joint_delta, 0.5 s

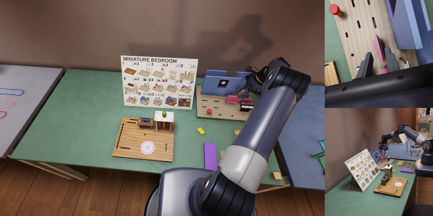R joints 30 75 34 22 85 55, 626 -227 110, 0 44 -90, 100 0 0, 28. Torso joints 573. Base. Head 5 55. Camera 13 159 787, 57 5 -82, 10 -100 0

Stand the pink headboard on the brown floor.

R499535490501477491489 B500500500
